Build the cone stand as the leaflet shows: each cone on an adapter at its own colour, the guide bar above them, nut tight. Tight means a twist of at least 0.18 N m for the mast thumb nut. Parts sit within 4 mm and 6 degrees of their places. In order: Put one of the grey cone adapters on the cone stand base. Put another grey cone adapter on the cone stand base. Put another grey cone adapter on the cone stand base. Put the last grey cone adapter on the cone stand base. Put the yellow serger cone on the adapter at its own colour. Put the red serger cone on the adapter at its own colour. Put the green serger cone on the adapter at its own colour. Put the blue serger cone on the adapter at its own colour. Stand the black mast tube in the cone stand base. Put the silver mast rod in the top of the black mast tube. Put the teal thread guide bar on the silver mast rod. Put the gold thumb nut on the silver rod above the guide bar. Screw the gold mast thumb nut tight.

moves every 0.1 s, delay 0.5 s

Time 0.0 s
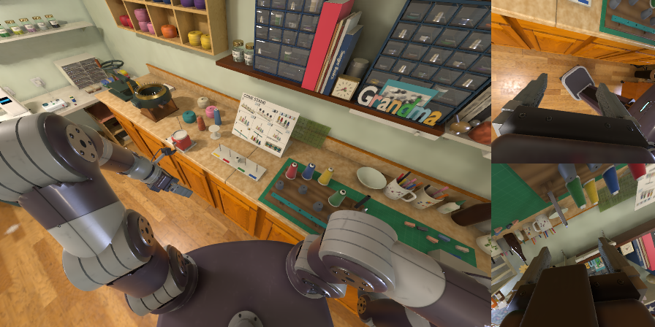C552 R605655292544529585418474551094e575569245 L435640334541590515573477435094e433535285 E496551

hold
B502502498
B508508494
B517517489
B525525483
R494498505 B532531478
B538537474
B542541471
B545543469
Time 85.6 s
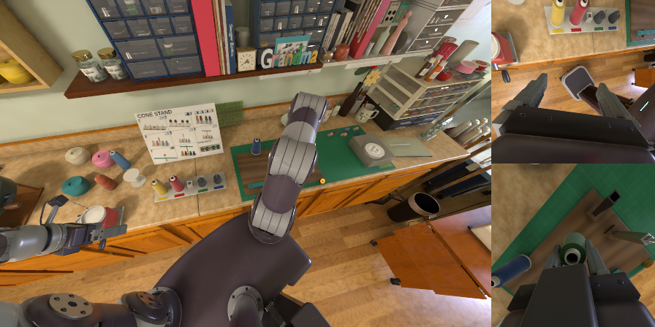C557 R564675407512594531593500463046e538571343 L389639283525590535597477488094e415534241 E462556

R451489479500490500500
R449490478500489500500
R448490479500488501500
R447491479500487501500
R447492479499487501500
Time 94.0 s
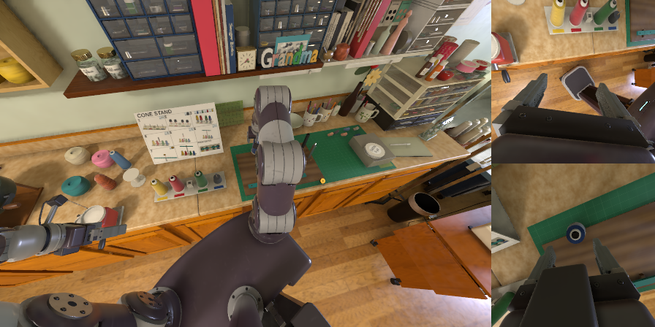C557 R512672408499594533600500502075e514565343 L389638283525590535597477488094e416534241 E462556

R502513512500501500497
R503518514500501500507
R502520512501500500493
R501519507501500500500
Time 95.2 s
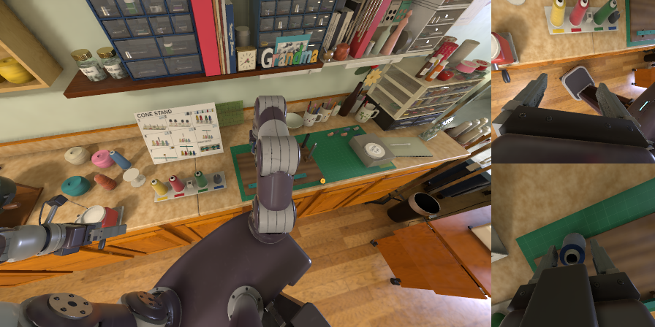C557 R514685415500594533600500501065e515577350 L389638283525590535597477488094e416534241 E462556

R500499499500500500490
R500499499500500500490
R500499499500500500490
hold
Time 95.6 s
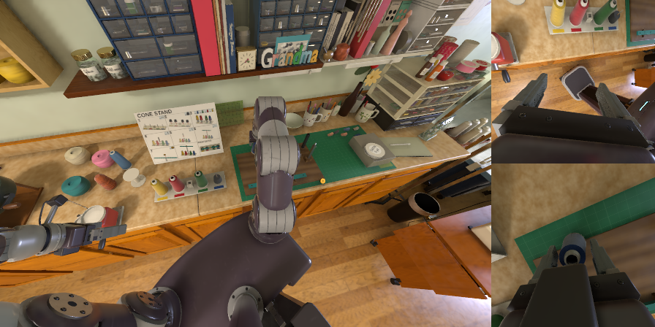C557 R514685415500594533600500501050e515577351 L389638283525590535597477488094e416534241 E462556

R500492499
R500481499
R501473499
R501474498
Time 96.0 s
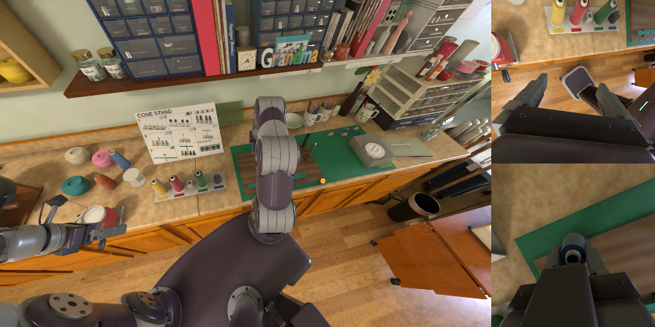C557 R514685415500594533600500501046e515577351 L389638283525590535597477488094e416534241 E462556

R500481498
hold
R500497500
hold
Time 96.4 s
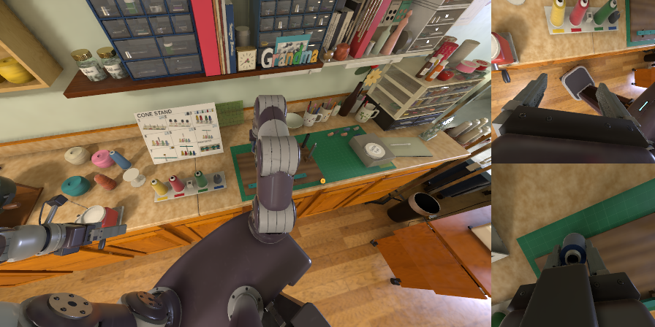C557 R514680415500594533600500501046e515573348 L389638283525590535597477488094e416534241 E462556

hold
hold
hold
hold
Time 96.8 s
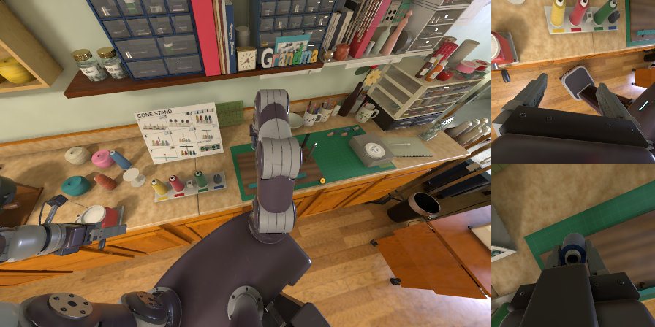C557 R514674415500594533600500501046e515570347 L389638283525590535597477488094e416534241 E462556

R499498498
hold
hold
hold
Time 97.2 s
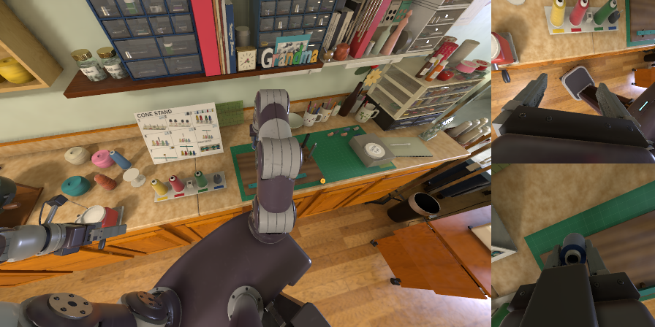C557 R514674415500594533600500501046e515570347 L389638283525590535597477488094e416534241 E462556

R491495490500498500500
R481491481500496500500
R473487473500493500500
R467485467500491501500
R463486464500490501500
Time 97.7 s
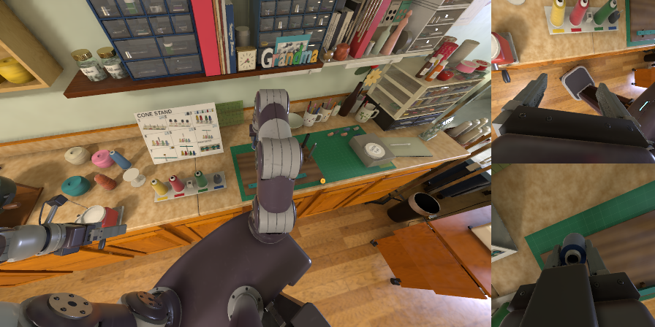C557 R514674415500594533600500501046e515569347 L389638283525590535597477488094e416534241 E462556

R462487464499489500500
R463488465499488500500
R463489464499488501500
R462490464499488501500e488490475 Le500499500
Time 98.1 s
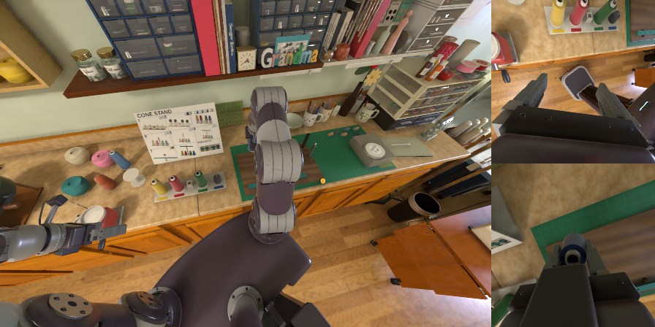C557 R504670406497594534600500509046e510562339 L389638283525590535597477488094e416534241 E462556

R462490463500487500500
R462492463500486500500
R461493463499485501500
R462495464499485501500
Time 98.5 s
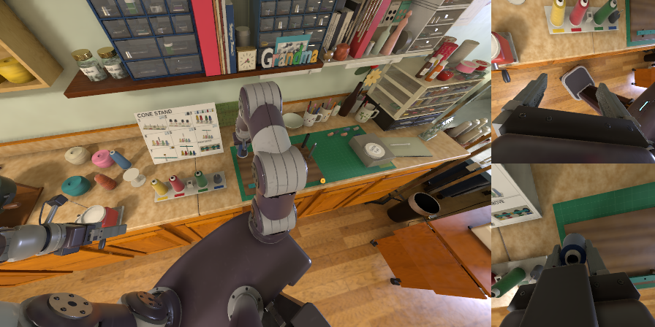C557 R490665393493594533597499523046e505556332 L389638283525590535597477488094e416534241 E462556

R465496466499486501500
R474500474499489500500
R483505483500493500500
R492509491500496501500
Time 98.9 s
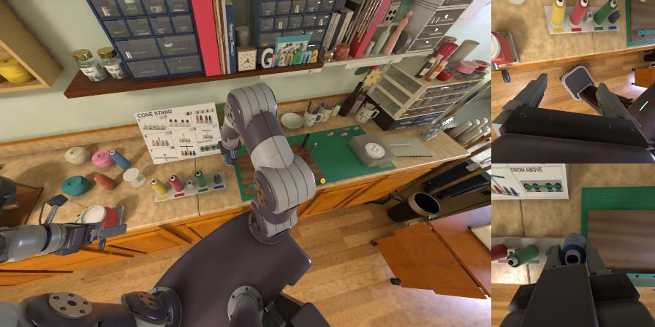C556 R474662378487594532591499542046e499552321 L389638283525590535597477488094e416534241 E462556

R498511497
R500507499
hold
hold
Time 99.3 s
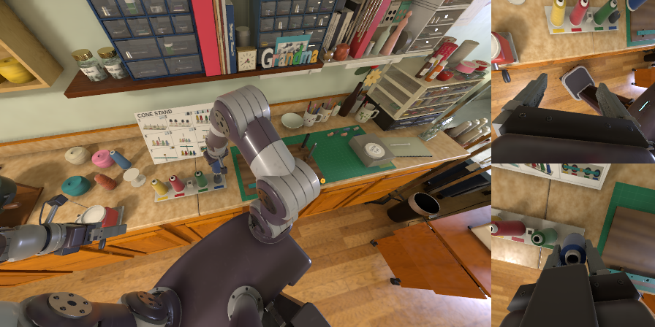C556 R459661364481594528581499559046e495550315 L389638283525590535597477488094e416534242 E462556

hold
hold
hold
hold
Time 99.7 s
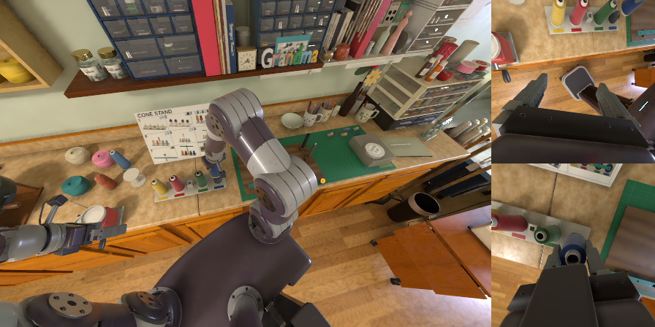C557 R457665362479594527579500561046e492552316 L389638283525590535597477488094e416534241 E462556

hold
R502499500
hold
hold
